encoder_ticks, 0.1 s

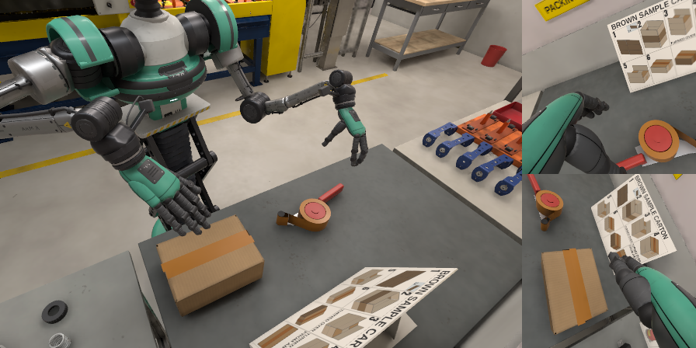R joints 73 79 -62 121 85 -76 17, 404 -271 322, -19 -9 -98, 89 41 -21, 30, tips 55 104 74, 27 143 97, 5 153 102, -18 145 97, -40 123 85. L joints 32 5 15 98 -159 97 172, 547 259 254, -2 -26 -97, -100 9 0, 96, tips 15 12 123, 21 -104 125, 4 -106 125, -13 -107 121, -28 -105 102. Torso joints 410. Base. Camera 787 -418 796, -45 55 -70, 73 68 7
2873,2947,1339,3430,3014,1179,2244,30,55,104,74,27,143,97,5,153,102,-18,145,97,-40,123,85,2411,2100,2214,3161,235,3153,4010,96,15,12,123,21,-104,125,4,-106,125,-13,-107,121,-28,-105,102,410,0,0,2048

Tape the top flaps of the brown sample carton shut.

done
